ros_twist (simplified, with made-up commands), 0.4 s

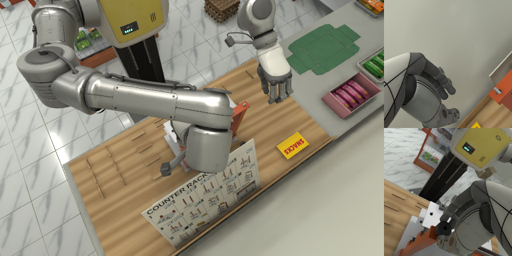R 646 -113 1143, 1 0 -100, -99 17 -1, 19, tips 16 32 133, 26 68 135, 7 66 135, -11 47 60. L 673 182 1152, 30 8 -95, -94 23 -27, 24, tips 15 -30 134, 25 -70 135, 7 -70 136, -12 -71 132. Base. Camera 832 -191 1701, -33 19 -92, 54 84 -2

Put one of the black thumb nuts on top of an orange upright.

right_twist: {linear: {x: -0.001, y: -0.001, z: -0.022}, angular: {x: 0.00, y: 0.00, z: 0.00}}
right_gripper: {position: 0.004}
right_thumb: {thumb_x: 0.000, thumb_y: 0.000, thumb_z: 0.000}
right_index: {index_x: 0.000, index_y: 0.000, index_z: 0.000}
right_middle: {middle_x: 0.000, middle_y: 0.000, middle_z: 0.000}
right_ring: {ring_x: 0.000, ring_y: 0.000, ring_z: 0.000}
left_twist: {linear: {x: 0.000, y: 0.000, z: 0.000}, angular: {x: 0.00, y: 0.00, z: 0.00}}
left_gripper: {position: 0.024}
left_thumb: {thumb_x: 0.000, thumb_y: 0.000, thumb_z: 0.000}
left_index: {index_x: 0.000, index_y: 0.000, index_z: 0.000}
left_middle: {middle_x: 0.000, middle_y: 0.000, middle_z: 0.000}
left_ring: {ring_x: 0.000, ring_y: 0.000, ring_z: 0.000}
cmd_vel: {linear: {x: 0.000, y: 0.000}, angular: {z: 0.000}}
